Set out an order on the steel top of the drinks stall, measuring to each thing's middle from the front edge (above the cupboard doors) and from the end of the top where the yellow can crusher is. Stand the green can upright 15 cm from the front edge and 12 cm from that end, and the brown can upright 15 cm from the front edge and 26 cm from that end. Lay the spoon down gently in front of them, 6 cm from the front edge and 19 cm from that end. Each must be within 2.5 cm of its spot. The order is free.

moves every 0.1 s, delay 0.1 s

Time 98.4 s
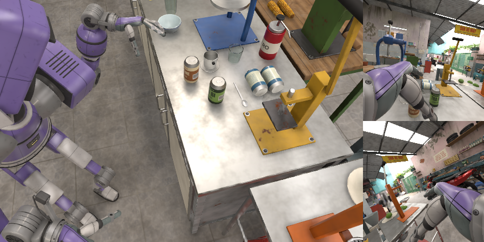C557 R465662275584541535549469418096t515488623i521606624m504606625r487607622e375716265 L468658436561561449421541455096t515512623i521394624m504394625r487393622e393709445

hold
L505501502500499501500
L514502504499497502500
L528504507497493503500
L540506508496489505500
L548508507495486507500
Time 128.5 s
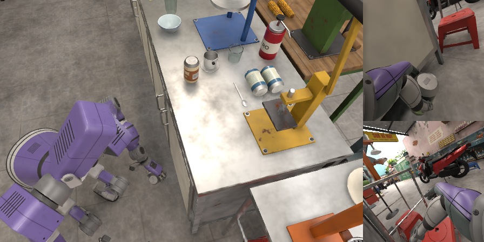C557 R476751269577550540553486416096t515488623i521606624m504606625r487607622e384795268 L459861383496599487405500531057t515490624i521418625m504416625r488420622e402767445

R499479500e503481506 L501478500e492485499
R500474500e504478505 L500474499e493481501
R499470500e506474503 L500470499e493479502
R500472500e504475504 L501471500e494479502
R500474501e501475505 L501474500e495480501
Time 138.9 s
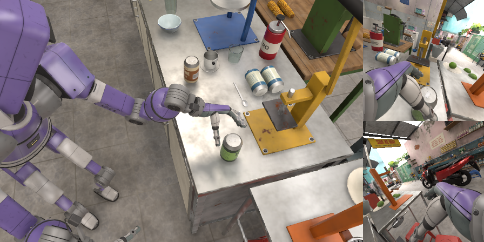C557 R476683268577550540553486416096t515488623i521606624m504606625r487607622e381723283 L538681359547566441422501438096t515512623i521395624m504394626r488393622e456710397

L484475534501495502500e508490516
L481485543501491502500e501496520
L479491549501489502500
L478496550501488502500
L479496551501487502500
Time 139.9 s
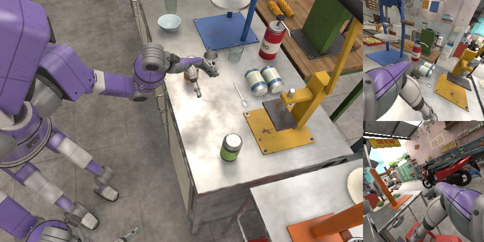C557 R476683269577550540553486416096t515488623i521606624m504606625r487607622e381723283 L518671405561571464450498413096t515512623i521395624m504394626r488393622e450701431

L478495550501485503500e468461566
L479495550502485503500e466466551
L479495550502485503500e466470540
L479496549502486503500e468479529
L479497550501487503500e468487522
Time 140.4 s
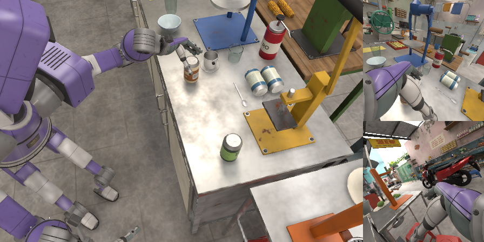C557 R476683269577550540553486416096t515488623i521606624m504606625r487607622e381723283 L507669431565574482474499403096t515512623i521395624m504394626r488393622e433685456

L482501548501488502500e469494515
L488512540501489502500e472500510
L495521529502490502500
L501525515501493502500
L504522506501495501500
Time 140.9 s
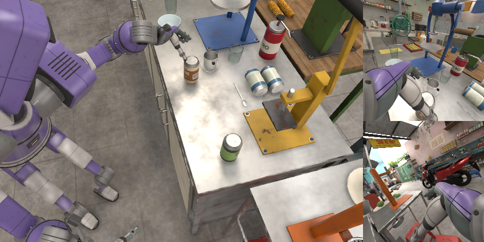C557 R476682268577550540553486416096t515488623i521606624m504606625r487607622e381723283 L502676449564577494491500400096t515512623i521395624m504394626r488393622e420686460

L503513501
hold
hold
L500501500
L502507500
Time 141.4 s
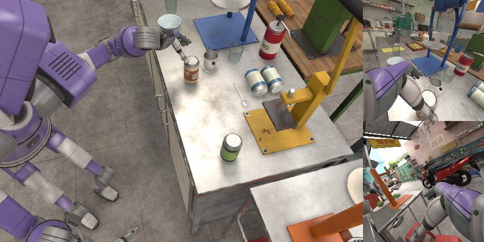C557 R476682268577550540553485416096t515488623i521606624m504606625r487607622e381723283 L503679449564577496493500400096t515512623i521395624m504394626r488393622e419687460

L504514500500499500500
L507523501
L509530500t500492502i500503501m500502500r500503500e491505499
L509533500t500491501i500505501m500505499r500505500e490505499
L508532500m500504500e491505499
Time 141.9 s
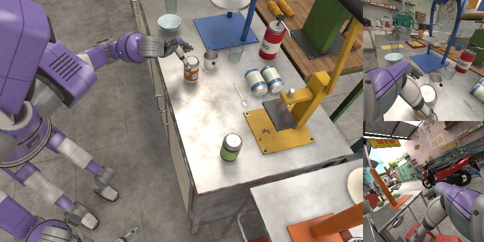C557 R476682268577550540553486416096t515488623i521606624m504606625r487607622e381723283 L506691449564577496494500400095t515507624i521397625m504396625r488396622e416689459

L507527500i500506500m500505500r500503499
L505520500t499498500i500501500m500501500r500505499
L503510500t500494501i500503501m500503500
Lt500500501i500501500m500503500
Lt500501500
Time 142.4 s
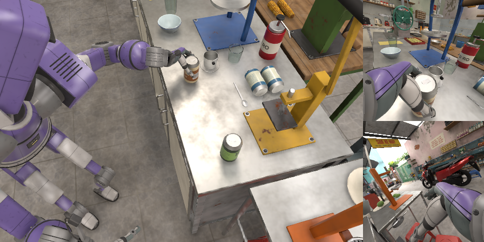C557 R476683268577550540553486416096t515488623i521606624m504606625r487607622e381723283 L508700449564577496494500400083t515500625i521403626m504401625r488402621e414691459

Lm500502500
Lt500499500i500501500m500502500r500504500
L500500500t500496500i500504500m500505500r500506500
Lm500505500r500506500
Lt500496500i500504500m500505500r500506501
Lt500497500i500504500m500505500r500506501
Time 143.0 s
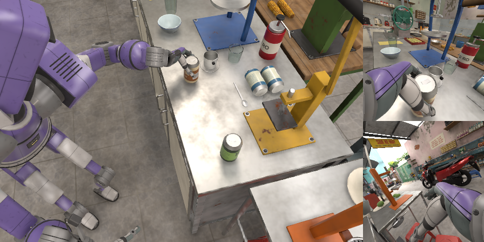C557 R476683268577550540553486416096t515488623i521606624m504606625r487607622e381723283 L508699449564577496494500400077t515499625i521407626m504407625r488408621e414691458

Lt500496500i500504500m500505500r499506500
Li500504500m500505500
Lt500496500i500504500m500505500r500505500
Lt500497500i500504500m500505500r500505500
Lt500496500i500504500m500505500r500505500
